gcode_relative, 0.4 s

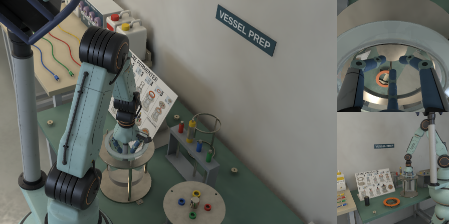R 270 207 950, 0 0 -100, -100 5 0, 34, tips 0 -26 146, 21 13 145, -20 12 146. Base. Camera -243 -689 2036, 47 61 -65, 83 -55 8

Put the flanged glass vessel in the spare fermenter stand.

G91 G1 X-0.5 Y0.4 Z-21.7 A0.0 B0.0 C0.0 S103.3
M100 (index) 1.0 -0.3 0.3
